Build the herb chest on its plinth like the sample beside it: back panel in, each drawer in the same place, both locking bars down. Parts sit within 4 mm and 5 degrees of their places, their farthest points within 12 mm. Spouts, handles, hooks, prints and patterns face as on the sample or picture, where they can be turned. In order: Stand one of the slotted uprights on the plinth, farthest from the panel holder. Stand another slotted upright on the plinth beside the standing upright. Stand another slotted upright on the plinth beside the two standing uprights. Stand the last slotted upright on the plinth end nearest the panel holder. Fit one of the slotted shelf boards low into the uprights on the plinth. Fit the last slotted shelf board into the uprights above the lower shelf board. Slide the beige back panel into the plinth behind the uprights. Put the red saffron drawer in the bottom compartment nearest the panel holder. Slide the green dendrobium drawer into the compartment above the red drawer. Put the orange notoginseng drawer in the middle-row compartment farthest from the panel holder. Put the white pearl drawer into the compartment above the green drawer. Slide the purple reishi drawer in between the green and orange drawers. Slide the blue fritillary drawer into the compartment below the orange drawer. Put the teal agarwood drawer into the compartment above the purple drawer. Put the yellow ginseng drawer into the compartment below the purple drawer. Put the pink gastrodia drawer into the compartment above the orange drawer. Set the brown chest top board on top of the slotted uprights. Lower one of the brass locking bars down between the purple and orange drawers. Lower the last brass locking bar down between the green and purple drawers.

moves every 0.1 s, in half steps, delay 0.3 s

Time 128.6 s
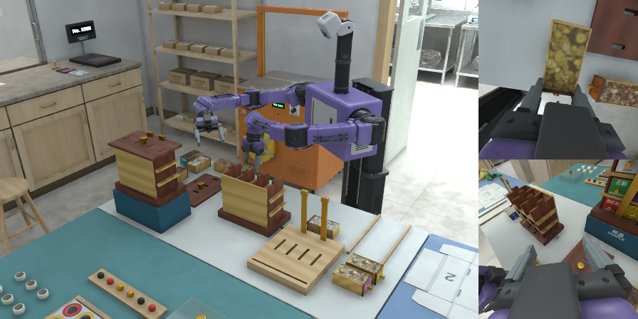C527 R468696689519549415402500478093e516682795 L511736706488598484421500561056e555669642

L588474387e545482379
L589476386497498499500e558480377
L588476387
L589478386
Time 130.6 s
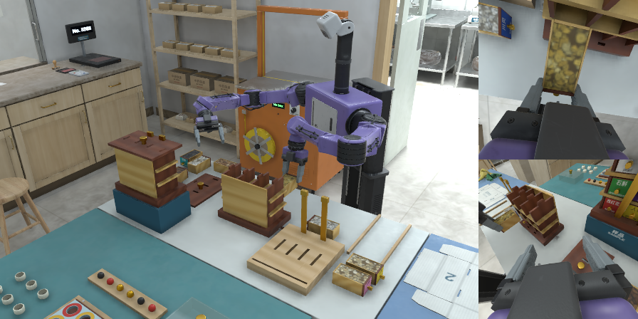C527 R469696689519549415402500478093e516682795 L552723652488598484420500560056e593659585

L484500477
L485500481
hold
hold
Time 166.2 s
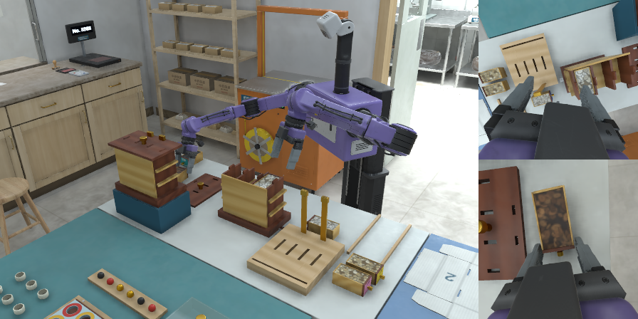C527 R430745719478591464414500552056e513690782 L536673594471595485455500590094e629648579

R500482500500500500490
R500466500
R500450500
R500448500
R500462500
hold
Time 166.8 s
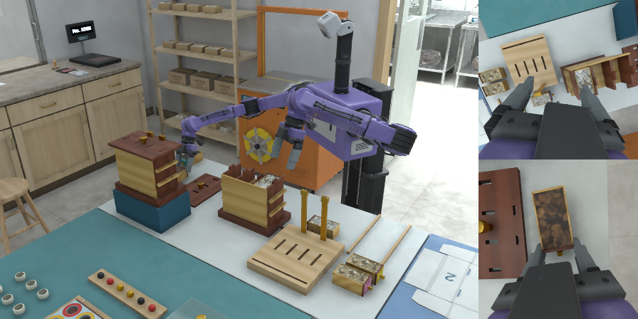C527 R430743719478591464414500552056e513689783 L536673594471595485455500590094e629648579

hold
hold
R517492493
R539484484e509504527
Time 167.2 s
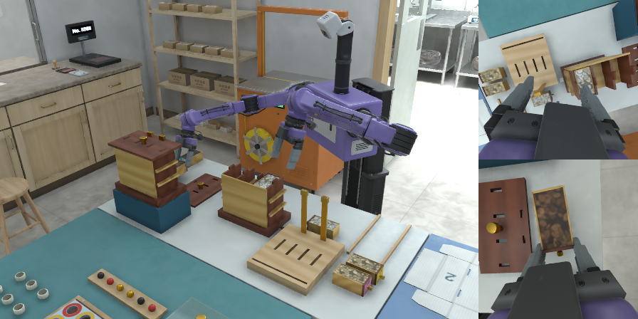C527 R430736719478591464414500552056e513686784 L536673594471595485455500590094e629648579

R570476470498502501500e517502545
R598474458e521500552
R615474452e521494552
R626476448499502498500e519492544
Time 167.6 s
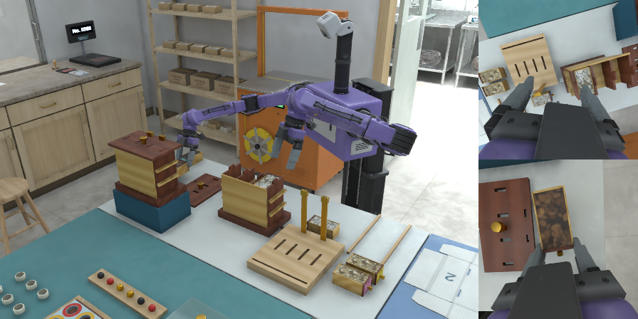C527 R433735718478591464414500552056e513686785 L536674594471595486455500590094e629648579

R628478447e517494536
R629478444499504498500
R627482445
R628482447499504498500
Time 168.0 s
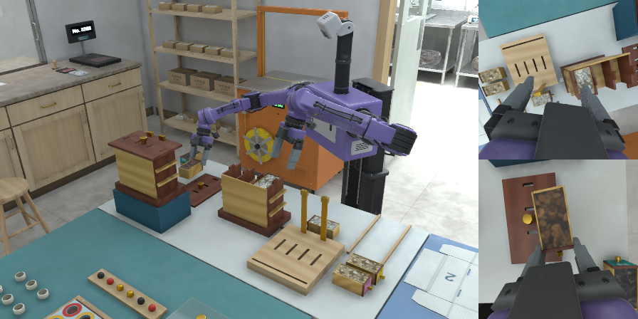C527 R452731710477590464415499553056e517685794 L536673594471595486455500590094e629648579

R628484447e499498498
R630486446499502498500e494502489
R631490448500502500500e491506478
R632494450500504500500e487506471
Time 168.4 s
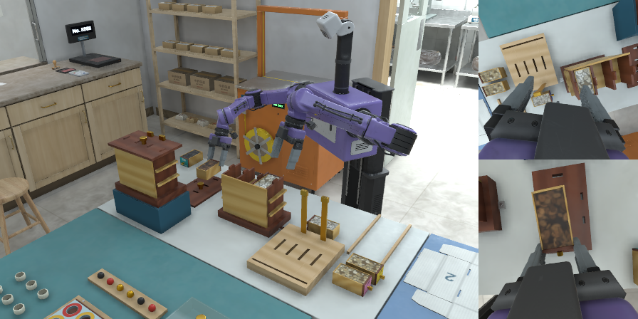C527 R473728701476590464417500555056e518684798 L536673594471595486455500590094e629648579

R630494451
R632492450
R629490449500502500500
R628488447e473502422
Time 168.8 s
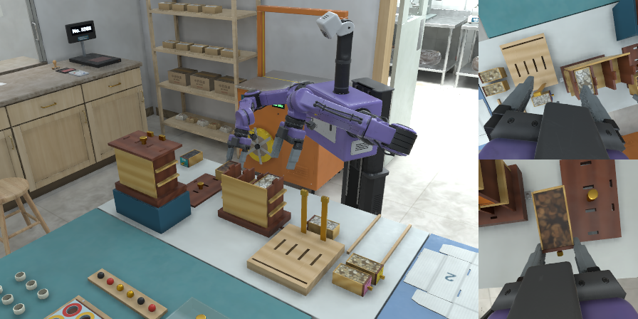C527 R495726692476590465418500557056e517684795 L536673594471595485455500590094e629648579

R622488439499504498500e473504404
R616486428499504498500e473498383
R604488414499504498500e479494364
R589488406500504500500e487488358
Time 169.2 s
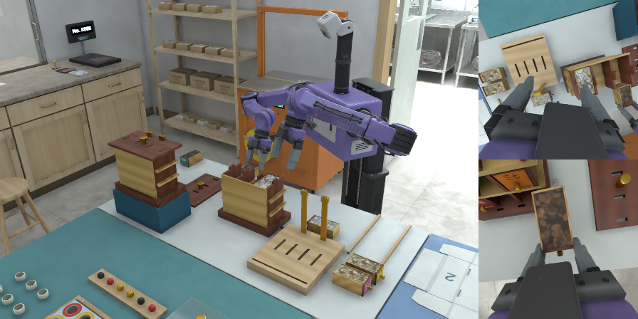C527 R517724683475590466419499558056e513684786 L536673594471595485455500590094e629648579

R566492414e499492377
R545494431
R524496460
hold
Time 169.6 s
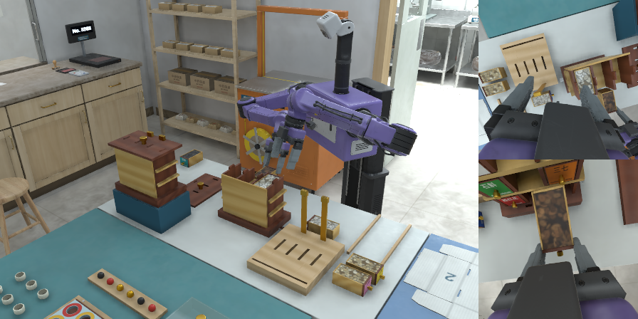C527 R534723669474591466420500560056e509683764 L536673594471595485455500590094e629648579

R503498496
hold
hold
R500500500500502500500
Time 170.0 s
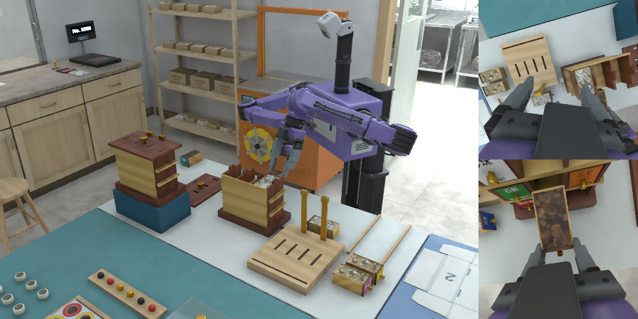C527 R538722662474591466420500560056e509682752 L536673594471595485455500590094e629648579

hold
hold
hold
R494500492
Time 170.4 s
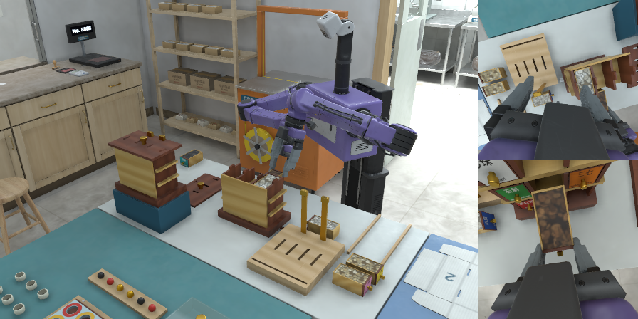C527 R538722662474591466421500561056e510682752 L536673594471595486455500590094e629648579

R487500484
R484500477
R484500477498500501500
R484500479
R486500482
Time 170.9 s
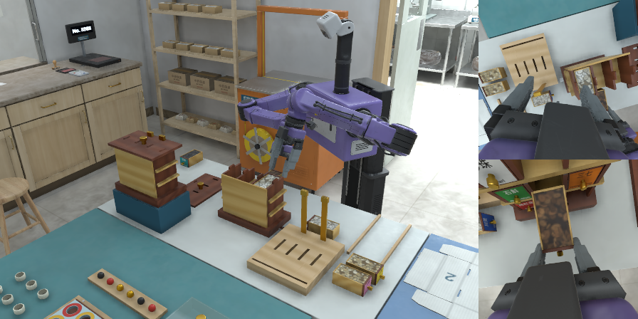C527 R537722661474591467421500561056e510682752 L536673594471595485455500590094e629648579

hold
R495498494
R499498498e502508499
hold
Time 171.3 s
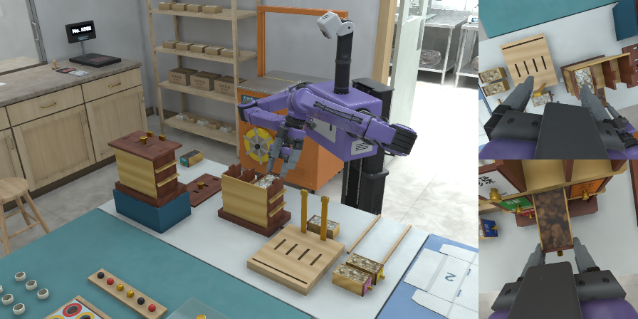C527 R534723657474591466421500561056e510682750 L536673594471595485455500590094e629648579

hold
hold
R488500486
R474500468
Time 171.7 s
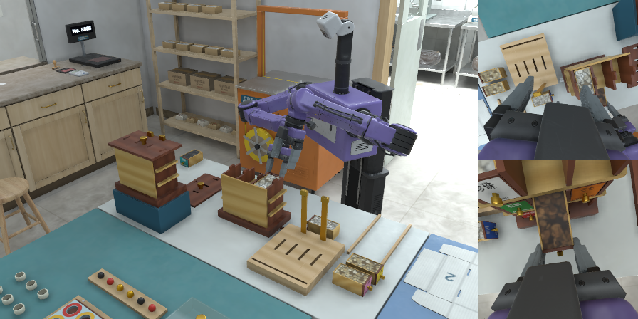C527 R534722656474590466421500561056e510683749 L536673594471595486455500590094e629648579

R457500443e509506466
R447498428e512506458
R449500432e514508457
R458500445
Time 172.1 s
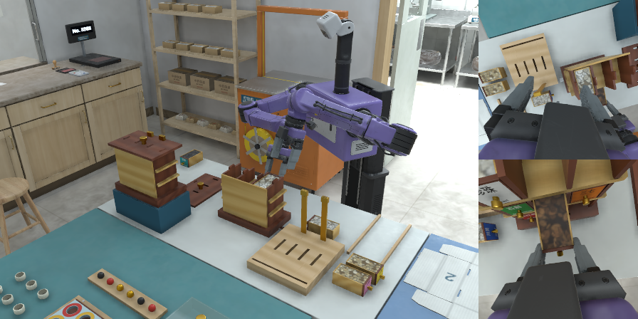C527 R532723655474591466421500561056e510683748 L536673594471595485455500590094e629648579

R475500470
R488500486498500501510
hold
hold
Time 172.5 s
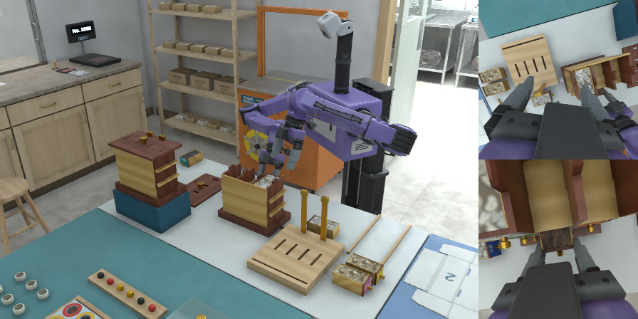C527 R524723644474591467421500561056e512684741 L536674593471595485455500590094e629648579

hold
R504500503
R509500513
R517500525
R524500533e493500522
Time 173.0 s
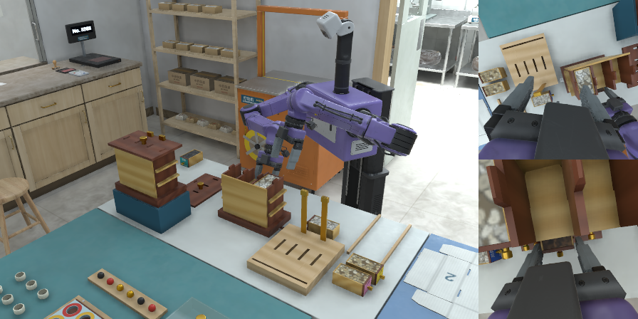C527 R522723642474590466421500561066e513684740 L536673594471595485455500590094e629648579

R526500534e495504521
R519500524
hold
hold
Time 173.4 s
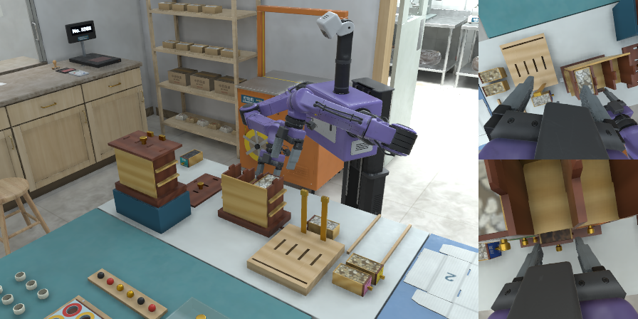C527 R525723645474590466421500561066e512684742 L536673594471595486455500590094e629648579

R501500502
R500498500502500499462
hold
hold
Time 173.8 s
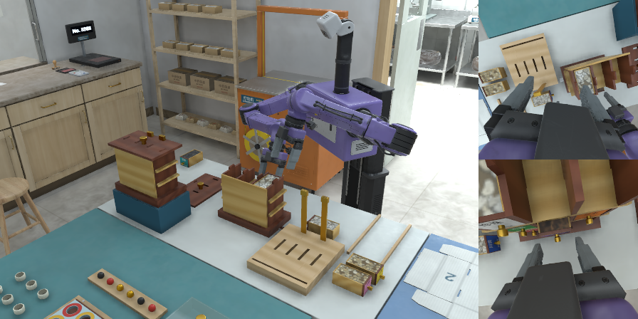C527 R527723648474590466421500561066e512684744 L536673594471595485455500590094e629648579

R500500500
hold
R494500492
R487500484
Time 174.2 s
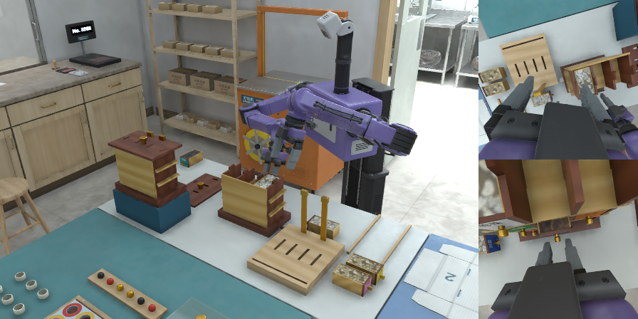C527 R527723648474591467421500561028e512684744 L536673594471595486455500590094e629648579

R479500473
R475500466
R476500467
R482498473e507504483
R488498486
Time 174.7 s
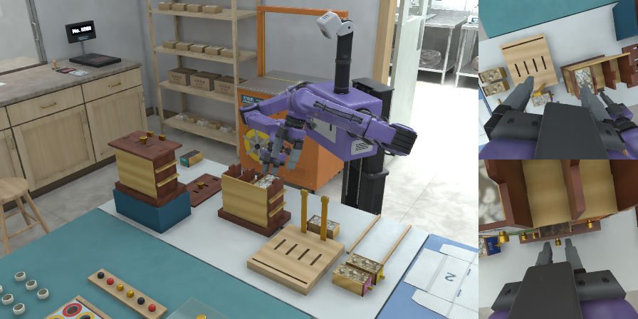C527 R525723646474591467421500561028e512684743 L536673594471595485455500590094e629648579

hold
R499500498
hold
hold
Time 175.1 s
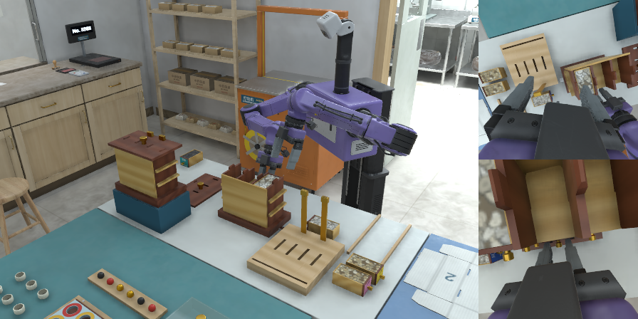C527 R522723641475591467421500561028e513684739 L536673594471595485455500590094e629648579

R509496513
R518490527
R530484550e488494533
R533480568
R518482590
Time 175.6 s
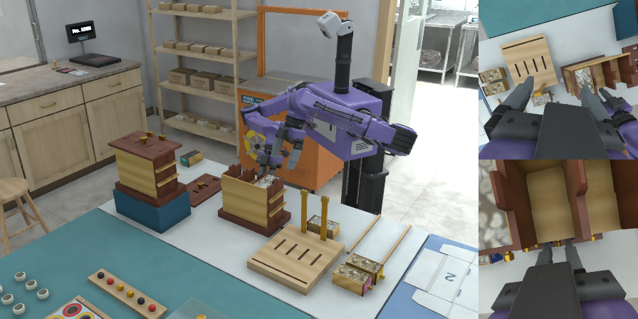C527 R523722641474591466421500561028e513684739 L536674593471595486455500590094e629648579

R491488604e481496598
R469496613e486502616
R458500614e495510624
R457502613e503506627
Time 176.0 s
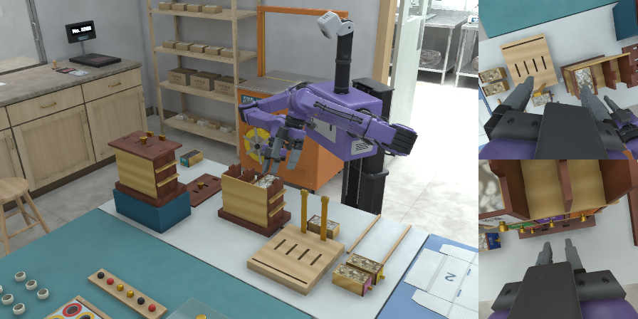C527 R527719653474590466421500561028e511682747 L536673593471595486455500590094e629648579

R459504607e512504622
R467504589e515500603
R476504567e515500576
R486502539
